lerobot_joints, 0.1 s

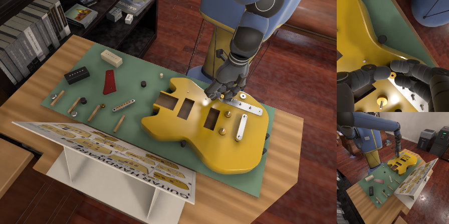R joints 117 5 -105 107 -70 21 42, 619 170 62, 1 0 -100, -87 50 -1, 2, tips 0 -15 159, 15 5 157, -15 14 161. Torso joints 549. Base. Camera 1154 244 716, -47 -24 -85, -56 82 8
{"j1.pos": 116.8, "j2.pos": 4.8, "j3.pos": -105.3, "j4.pos": 107.1, "j5.pos": -69.9, "j6.pos": 21.1, "j7.pos": 42.3, "grip.pos": 2, "thumb_x.pos": 0.0, "thumb_y.pos": -15.4, "thumb_z.pos": 158.7, "index_x.pos": 15.2, "index_y.pos": 5.0, "index_z.pos": 157.3, "middle_x.pos": -15.2, "middle_y.pos": 13.9, "middle_z.pos": 160.8, "t1.pos": 549.4, "forward.pos": 0.0, "left.pos": 0.0, "turn_left.pos": 0.0}

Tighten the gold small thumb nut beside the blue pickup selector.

{"j1.pos": 118.6, "j2.pos": 4.5, "j3.pos": -107.7, "j4.pos": 107.2, "j5.pos": -66.9, "j6.pos": 22.2, "j7.pos": 18.7, "grip.pos": 5, "thumb_x.pos": 0.0, "thumb_y.pos": -18.4, "thumb_z.pos": 158.7, "index_x.pos": 15.2, "index_y.pos": 9.0, "index_z.pos": 157.3, "middle_x.pos": -15.2, "middle_y.pos": 17.9, "middle_z.pos": 160.8, "t1.pos": 550.2, "forward.pos": 0.0, "left.pos": 0.0, "turn_left.pos": 0.0}
